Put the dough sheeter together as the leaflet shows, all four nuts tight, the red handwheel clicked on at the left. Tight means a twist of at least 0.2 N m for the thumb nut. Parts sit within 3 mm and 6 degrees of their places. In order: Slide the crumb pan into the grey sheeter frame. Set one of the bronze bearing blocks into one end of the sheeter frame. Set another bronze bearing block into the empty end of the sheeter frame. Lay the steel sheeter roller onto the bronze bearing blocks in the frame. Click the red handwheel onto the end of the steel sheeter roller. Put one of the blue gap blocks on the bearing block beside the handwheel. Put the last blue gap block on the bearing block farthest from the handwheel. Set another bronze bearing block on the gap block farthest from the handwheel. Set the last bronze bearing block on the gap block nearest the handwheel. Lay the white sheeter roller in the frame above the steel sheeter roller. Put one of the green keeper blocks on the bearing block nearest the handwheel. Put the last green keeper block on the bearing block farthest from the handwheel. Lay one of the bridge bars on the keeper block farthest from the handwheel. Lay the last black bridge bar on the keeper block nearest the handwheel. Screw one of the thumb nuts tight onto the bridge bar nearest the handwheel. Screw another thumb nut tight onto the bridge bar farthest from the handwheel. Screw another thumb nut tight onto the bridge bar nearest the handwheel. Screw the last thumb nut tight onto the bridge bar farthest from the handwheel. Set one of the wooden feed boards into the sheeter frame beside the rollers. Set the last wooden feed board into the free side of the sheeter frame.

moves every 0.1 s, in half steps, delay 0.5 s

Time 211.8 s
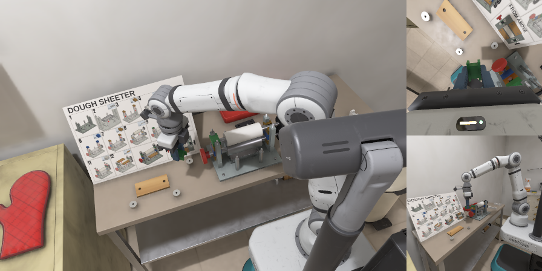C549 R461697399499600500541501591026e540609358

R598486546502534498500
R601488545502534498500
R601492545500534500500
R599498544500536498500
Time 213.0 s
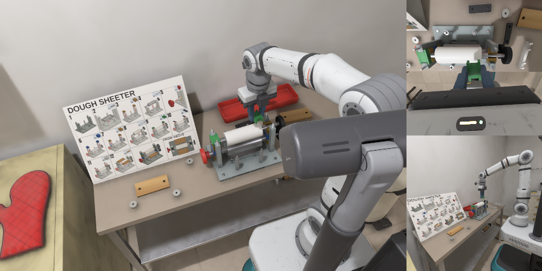C549 R526690427499600500594501535026e565604348

hold
hold
hold
R500502502
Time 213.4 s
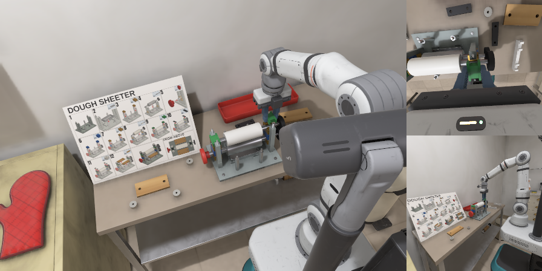C549 R536699432500600499596500529026e564604351

R498506502
R498510500
R500510500
R500508500500500502500
R500508500
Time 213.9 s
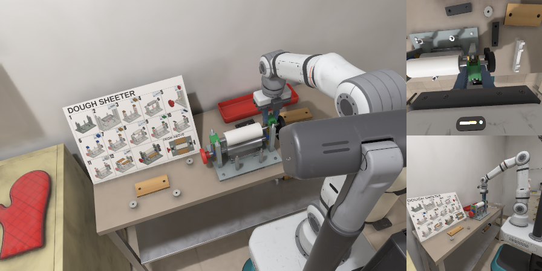C549 R536700432500600500596500529026e564604352

hold
hold
hold
R500504500
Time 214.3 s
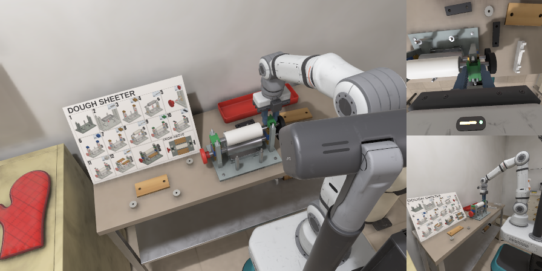C549 R535702432500600500596500529026e563604353

R500510500
R500512500
R500512500
hold
